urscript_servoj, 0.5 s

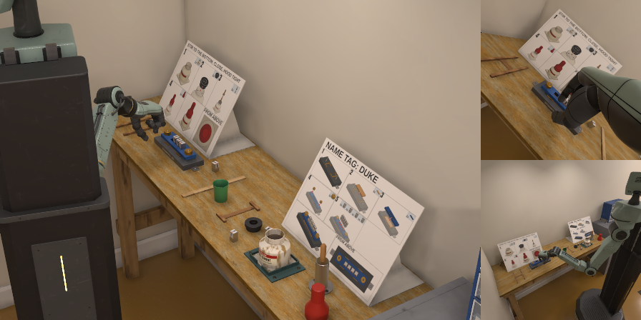R joints 28 15 109 -22 -80 25, 578 -336 106, 11 -17 -98, 53 -83 20, 14, tips 20 33 148, 20 79 150, 8 53 90, -13 48 79. Torso joints 595. Base. Camera -1697 -34 1366, 83 -22 -52, -26 -96 0
servoj([0.4818, 0.2538, 1.9095, -0.3882, -1.3963, 0.4353])
rq_move(225)
set_thumb([0.020, 0.033, 0.148])
set_index([0.020, 0.079, 0.150])
set_middle([0.008, 0.053, 0.090])
set_ring([-0.013, 0.048, 0.079])
set_torso([0.595])
set_base([0.000, 0.000, 0.0000])

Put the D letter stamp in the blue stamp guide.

servoj([0.4812, 0.2546, 1.9081, -0.3891, -1.3968, 0.4356])
rq_move(224)
set_base([0.125, 0.000, -0.0018])
